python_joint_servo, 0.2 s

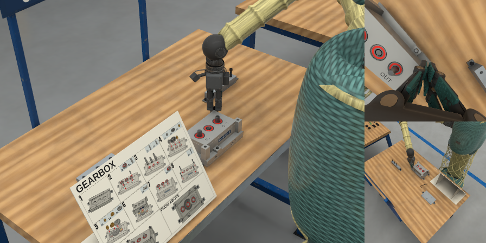R joints 113 60 42 118 88 60 -151, 616 -348 93, 0 1 -100, 42 -91 -1, 5. Torso joints 810. Base. Camera -146 1079 1242, 43 -68 -60, -85 -52 -2
arm.servo_j([1.973, 1.053, 0.737, 2.053, 1.531, 1.053, -2.644])
arm.gripper.move(0.005)
torso.move(0.810)
base.move(0.000, 0.000, 0.000)

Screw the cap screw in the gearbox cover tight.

arm.servo_j([1.969, 1.058, 0.748, 2.050, 1.531, 1.060, -2.308])
arm.gripper.move(0.000)
torso.move(0.808)
